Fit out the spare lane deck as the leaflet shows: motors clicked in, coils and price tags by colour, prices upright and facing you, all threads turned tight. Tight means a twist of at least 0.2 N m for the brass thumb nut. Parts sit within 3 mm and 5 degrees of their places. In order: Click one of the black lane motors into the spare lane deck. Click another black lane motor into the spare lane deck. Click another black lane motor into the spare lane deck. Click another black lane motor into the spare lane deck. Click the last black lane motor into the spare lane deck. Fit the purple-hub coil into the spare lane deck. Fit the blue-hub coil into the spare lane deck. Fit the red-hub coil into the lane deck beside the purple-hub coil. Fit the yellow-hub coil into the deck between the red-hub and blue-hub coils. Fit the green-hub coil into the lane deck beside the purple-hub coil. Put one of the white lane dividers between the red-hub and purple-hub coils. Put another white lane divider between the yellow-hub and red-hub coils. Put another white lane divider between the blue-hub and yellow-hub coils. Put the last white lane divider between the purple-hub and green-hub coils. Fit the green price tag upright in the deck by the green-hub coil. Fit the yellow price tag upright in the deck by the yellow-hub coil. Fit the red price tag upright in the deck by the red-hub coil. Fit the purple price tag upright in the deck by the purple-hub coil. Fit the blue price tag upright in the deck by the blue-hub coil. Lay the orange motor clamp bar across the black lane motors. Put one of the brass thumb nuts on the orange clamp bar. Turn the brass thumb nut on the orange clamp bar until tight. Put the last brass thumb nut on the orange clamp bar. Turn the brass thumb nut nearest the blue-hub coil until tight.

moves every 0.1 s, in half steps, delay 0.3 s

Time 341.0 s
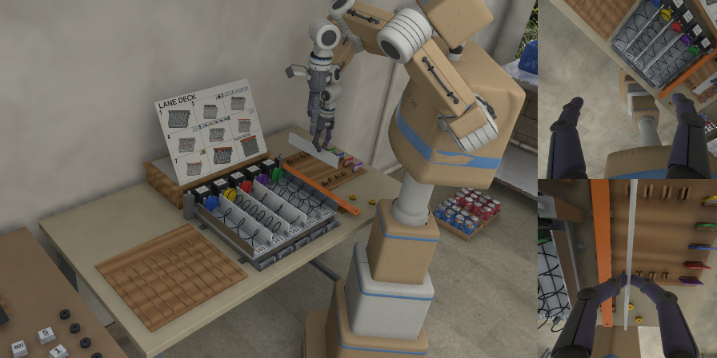C533 R567735673500600500573500568000t500494645i500509646e588635712 L539649564500600500504500600126t500575646i500426647e579576524

R463464374503500500500
R467484372
R468502373
R471516371501500502500
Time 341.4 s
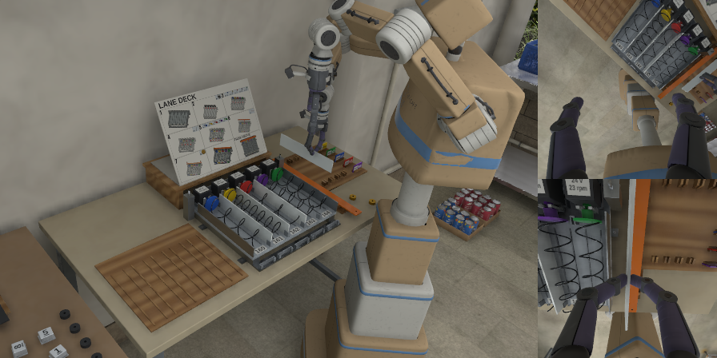C533 R557726649500600502573499568000t500494645i500509646e571632692 L540649564500600500504500600126t500575646i500426647e579575524

R478522386
R485536415501500502500
R492548451
R497554480
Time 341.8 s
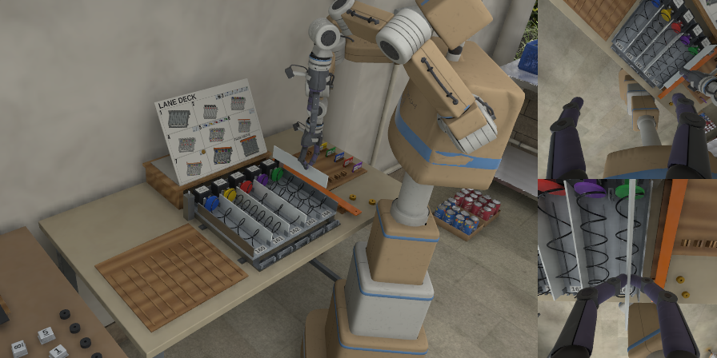C533 R550730621500600504573498568000t500494645i500509646e564635666 L539649564500600500504500600126t500575646i500426647e579575524

R499552496
R502532503
hold
hold
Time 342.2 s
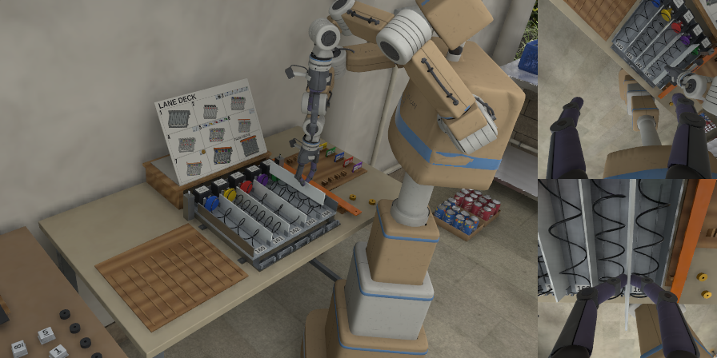C533 R549740616500600504573497568000t500494645i500509646e565643657 L540649564500600500504500600126t500575646i500426647e579575524

hold
hold
hold
hold
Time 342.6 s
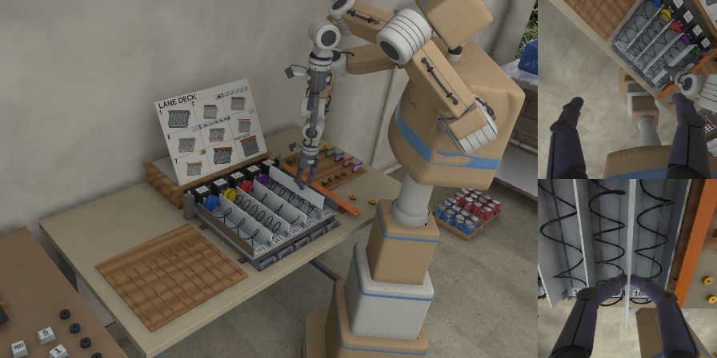C533 R549742617499600504573498568000t500494645i500509646e565644657 L540649564500600500504500600126t500575646i500426647e579575524

R502496503
hold
hold
hold
R501512502496500498500
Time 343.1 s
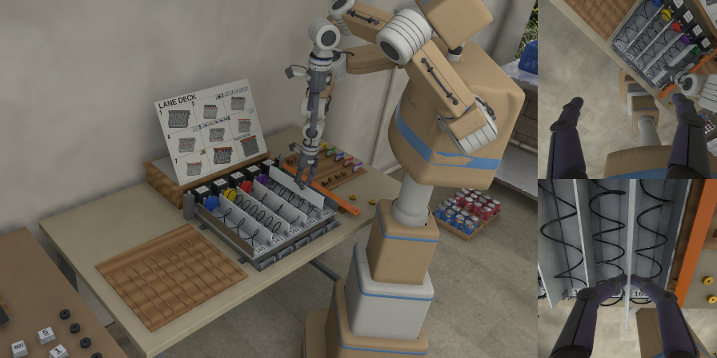C533 R549742617499600504573498568000t500494645i500509646e565644657 L540649564500600500504500600126t500575646i500426647e579575524

R501526502492500496500
R504524505492500496500
R505508506
R506502505496500498500
R508502504
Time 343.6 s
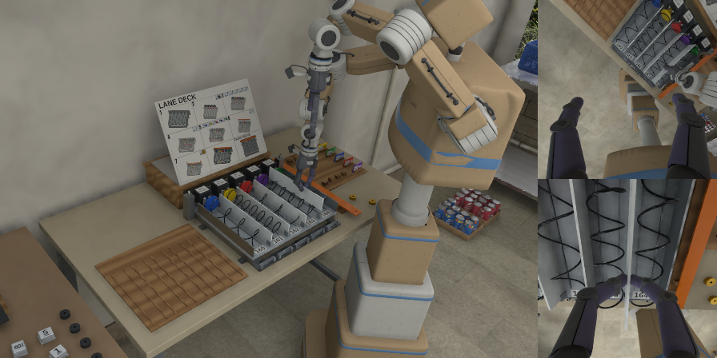C533 R549745617501600500573499568000t500494645i500509646e566646659 L540649564500600500504500600126t500575646i500426647e579575524

R505504504
R501506502502500503500
R498506501506500505500
R497506502509500508500
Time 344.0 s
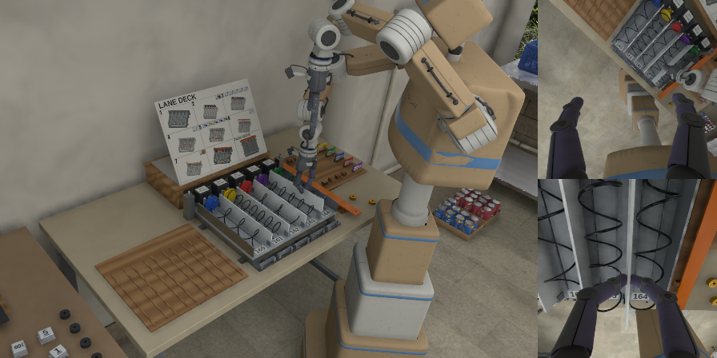C533 R550747618503600498573500568000t500494645i500509646e566647661 L540649564500600500504500600126t500575646i500426647e579575524

R496504501509500508500
R496502498
R495500496502500503500
R495500496
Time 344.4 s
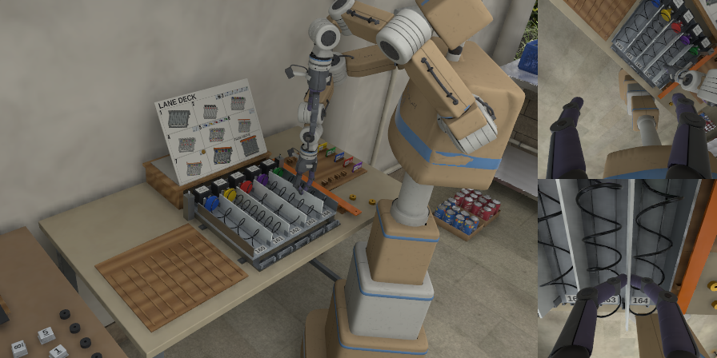C533 R549749619499600502573499568000t500494645i500509646e567648658 L540649564500600500504500600126t500575646i500426647e579575524

R501498502
R505498506
R509500508
R509500508
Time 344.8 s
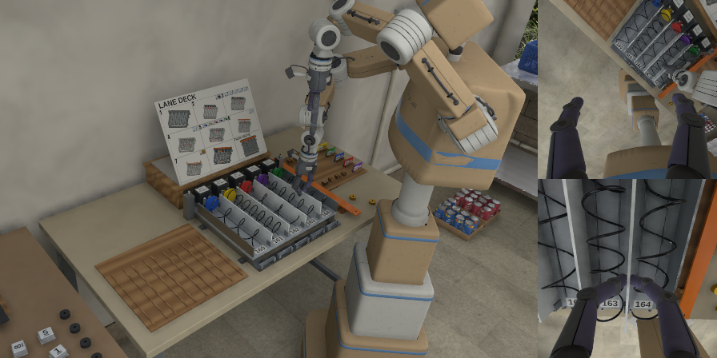C533 R548749618497600504573499568000t500494645i500509646e567648656 L540649564500600500504500600126t500575646i500426647e579576524

R505504504503500500500
R503508498504500502500
R504510495
R505510496
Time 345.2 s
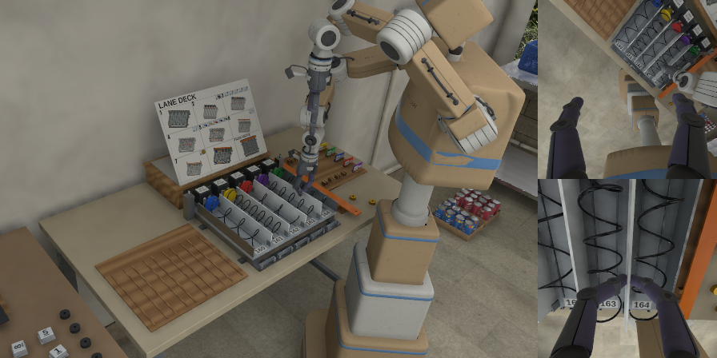C533 R549750618497600504573499568000t500494645i500509646e567649657 L540649564500600500504500600126t500575646i500426647e579576524

hold
hold
hold
R503498500t500508497i500488495
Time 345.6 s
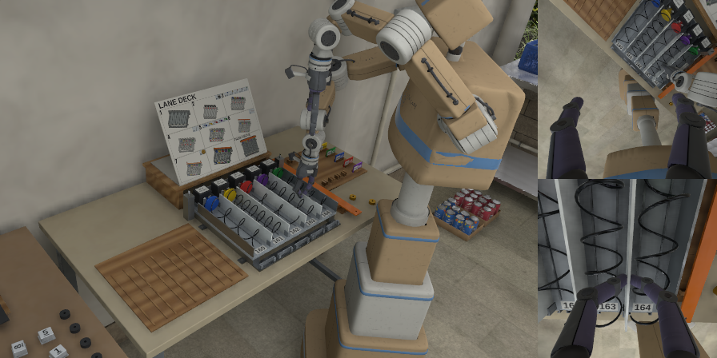C533 R549752618496600505573499568000t500494645i500509646e567650654 L539649564500600500504500600126t500575646i500426647e579576524

R503500500t500501500i500499500
R503498500t500498500i500502500
Rt500496500i500504500
R503496500t500488500i500510500
R503492500t500487500i500511500
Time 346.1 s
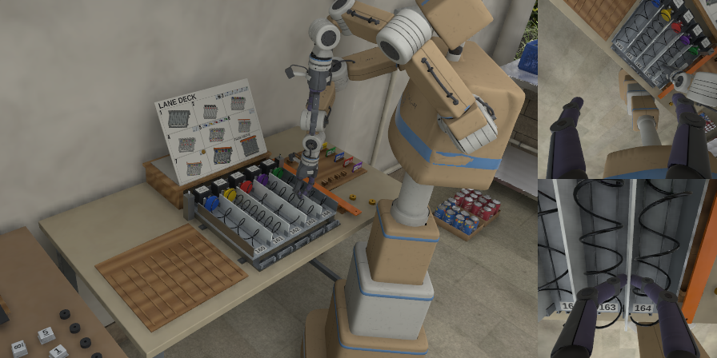C533 R549752618496600505573499568001t500493646i500510647e567650654 L540649564500600500504500600126t500575646i500426647e579575524

R503474500t500491500i500506500
R504454502t500497500
R505442509
R504442522
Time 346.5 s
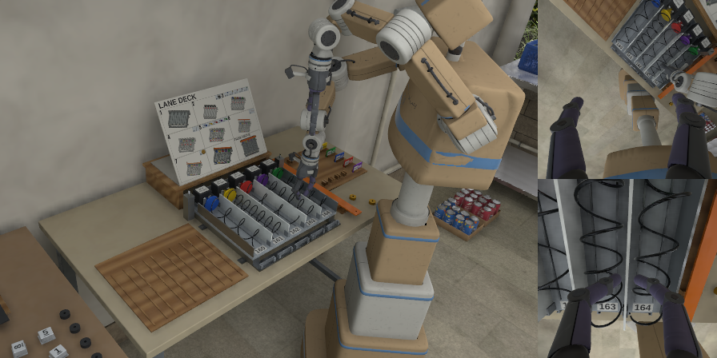C533 R549750618496600505573499568023t500480646i500520646e567649655 L539649564500600500504500600126t500575646i500426647e579576524

R510460553e494466558
R514482577499500498500
R512494561
hold
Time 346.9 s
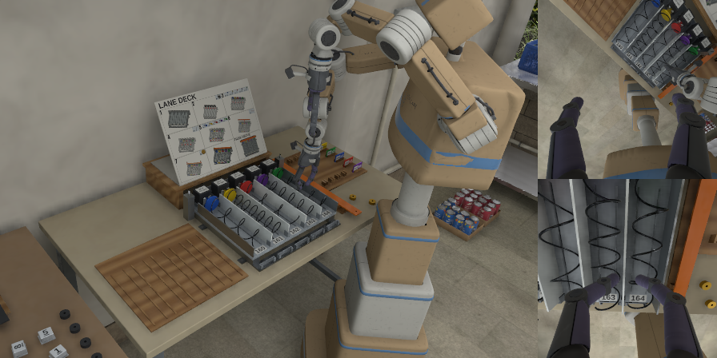C533 R550740623496600505573499568023t500480646i500519646e565642663 L540649564500600500504500600126t500575646i500426647e579575524

hold
hold
hold
hold
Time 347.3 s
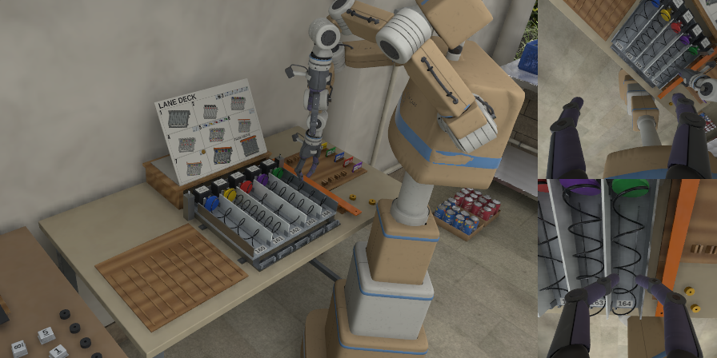C533 R551740631496600504573500568023t500480646i500519646e566641670 L540649564500600500504500600126t500575646i500426647e579575524

R513500553t500492500i500507500
R521500605t500481500i500519500
R528502635499500498500t500481500i500519500
R531504632
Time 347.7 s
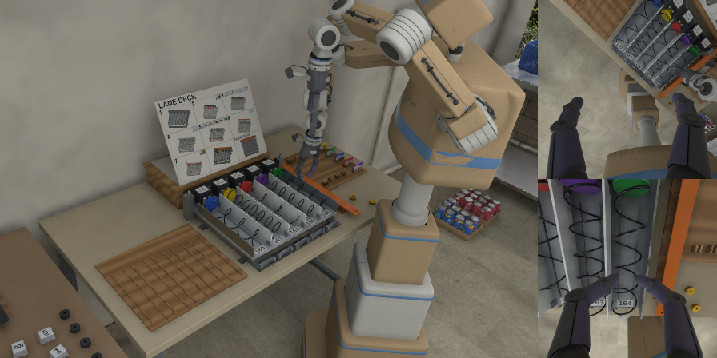C533 R552740633496600505573499568025t500479646i500520646e566641673 L539649564500600500504500600126t500575646i500426647e579575524

R533508628499500498500
R537512626499500498500
R541516622499500498500e571492592
R546518621499500498500e578492584
